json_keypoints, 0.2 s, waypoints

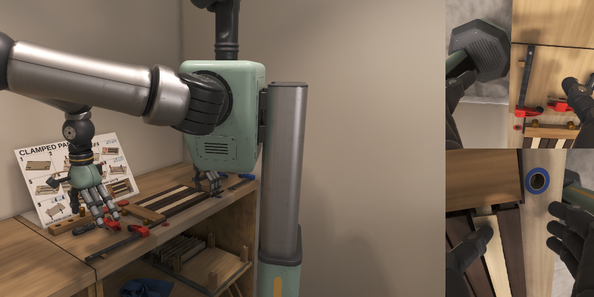R 214 -400 902, -15 7 -99, -90 40 17, 61, tips 0 -40 144, 23 39 147, 0 39 147, -23 39 146. L 407 150 1023, 0 1 -100, 91 -41 0, 99, tips 0 59 145, 23 -102 129, 0 -58 146, -23 -102 129. Base. Camera -119 852 1413, 20 -95 -24, -98 -21 1
{"right": {"points": [232.2, -408.2, 1020.0, 250.7, -416.2, 894.9, 177.4, -383.6, 908.5], "thumb": [0.0, -40.0, 144.5], "index": [23.0, 39.5, 146.6], "middle": [0.0, 39.1, 146.6], "ring": [-23.0, 39.3, 146.5]}, "left": {"points": [406.7, 149.6, 1142.8, 461.0, 126.1, 1022.7, 352.5, 174.8, 1023.0], "thumb": [0.0, 59.0, 145.2], "index": [23.0, -102.2, 129.3], "middle": [0.0, -57.7, 146.5], "ring": [-23.0, -102.4, 129.1]}, "base": [0.0, 0.0, 0.000]}

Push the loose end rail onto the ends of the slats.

{"right": {"points": [235.9, -410.0, 1016.0, 253.5, -417.7, 890.5, 178.9, -384.6, 905.5], "thumb": [0.0, -42.0, 145.5], "index": [23.0, 39.1, 147.1], "middle": [0.0, 39.3, 146.7], "ring": [-23.0, 39.2, 146.5]}, "left": {"points": [407.0, 149.2, 1142.9, 461.6, 125.6, 1022.7, 352.4, 174.5, 1023.1], "thumb": [0.0, 59.4, 145.1], "index": [23.0, -102.0, 129.0], "middle": [0.0, -57.7, 146.4], "ring": [-23.0, -102.0, 129.2]}, "base": [0.1, -0.1, 0.000]}
